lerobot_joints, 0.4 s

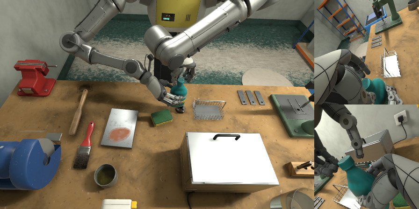R joints 37 54 -68 125 11 -23 119, 520 -3 138, -15 87 -47, 99 17 0, 41, tips 14 22 134, 25 79 135, 7 80 135, -11 77 131. L joints 111 22 -107 75 -57 103 1, 526 3 226, 0 0 -100, 47 -88 0, 45, tips 14 -20 134, 25 -81 135, 6 -81 136, -11 -81 131. Torso joints 791. Camera 1007 -113 721, -58 2 -81, -1 100 3
{"right_j1.pos": 37.4, "right_j2.pos": 53.9, "right_j3.pos": -67.6, "right_j4.pos": 125.3, "right_j5.pos": 10.6, "right_j6.pos": -23.2, "right_j7.pos": 119.1, "right_grip.pos": 40, "right_thumb_x.pos": 13.9, "right_thumb_y.pos": 22.2, "right_thumb_z.pos": 133.6, "right_index_x.pos": 24.8, "right_index_y.pos": 79.3, "right_index_z.pos": 135.3, "right_middle_x.pos": 6.6, "right_middle_y.pos": 79.5, "right_middle_z.pos": 135.5, "right_ring_x.pos": -11.0, "right_ring_y.pos": 77.2, "right_ring_z.pos": 131.3, "left_j1.pos": 110.9, "left_j2.pos": 22.1, "left_j3.pos": -107.2, "left_j4.pos": 75.4, "left_j5.pos": -57.4, "left_j6.pos": 102.8, "left_j7.pos": 1.3, "left_grip.pos": 44, "left_thumb_x.pos": 13.6, "left_thumb_y.pos": -19.9, "left_thumb_z.pos": 133.8, "left_index_x.pos": 25.0, "left_index_y.pos": -81.3, "left_index_z.pos": 135.2, "left_middle_x.pos": 6.4, "left_middle_y.pos": -81.4, "left_middle_z.pos": 135.7, "left_ring_x.pos": -11.1, "left_ring_y.pos": -81.2, "left_ring_z.pos": 131.4, "t1.pos": 791.5}

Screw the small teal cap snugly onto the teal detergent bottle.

{"right_j1.pos": 37.4, "right_j2.pos": 54.1, "right_j3.pos": -67.5, "right_j4.pos": 125.4, "right_j5.pos": 10.5, "right_j6.pos": -23.1, "right_j7.pos": 119.1, "right_grip.pos": 25, "right_thumb_x.pos": 9.9, "right_thumb_y.pos": 66.2, "right_thumb_z.pos": 115.6, "right_index_x.pos": 23.5, "right_index_y.pos": 54.2, "right_index_z.pos": 128.2, "right_middle_x.pos": 5.7, "right_middle_y.pos": 64.8, "right_middle_z.pos": 131.1, "right_ring_x.pos": -10.8, "right_ring_y.pos": 69.4, "right_ring_z.pos": 129.6, "left_j1.pos": 106.0, "left_j2.pos": 26.3, "left_j3.pos": -107.6, "left_j4.pos": 71.3, "left_j5.pos": -41.8, "left_j6.pos": 99.4, "left_j7.pos": 29.0, "left_grip.pos": 44, "left_thumb_x.pos": 13.5, "left_thumb_y.pos": -19.8, "left_thumb_z.pos": 133.8, "left_index_x.pos": 24.6, "left_index_y.pos": -81.7, "left_index_z.pos": 135.0, "left_middle_x.pos": 6.5, "left_middle_y.pos": -81.6, "left_middle_z.pos": 135.6, "left_ring_x.pos": -11.1, "left_ring_y.pos": -81.7, "left_ring_z.pos": 131.3, "t1.pos": 791.6}
